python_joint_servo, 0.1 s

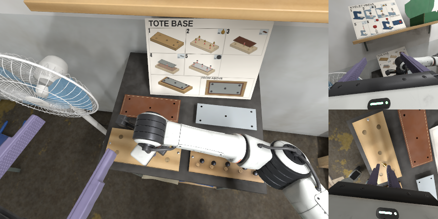R joints 74 0 -65 71 -119 102 27, 520 40 78, 9 4 -99, 58 -82 2, 27. L joints 44 36 2 133 -113 74 8, 488 148 424, 75 -65 -7, -66 -75 -7, 128. Torso joints 368. Base. Camera 364 10 691, 42 -6 -90, -31 -95 -8
right.servo_j([1.289, -0.004, -1.129, 1.233, -2.068, 1.788, 0.475])
right.gripper.move(0.027)
left.servo_j([0.770, 0.630, 0.031, 2.329, -1.974, 1.283, 0.147])
left.gripper.move(0.128)
torso.move(0.368)
base.move(0.000, 0.000, 0.000)

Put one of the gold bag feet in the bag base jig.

right.servo_j([1.309, -0.014, -1.151, 1.195, -2.037, 1.778, 0.300])
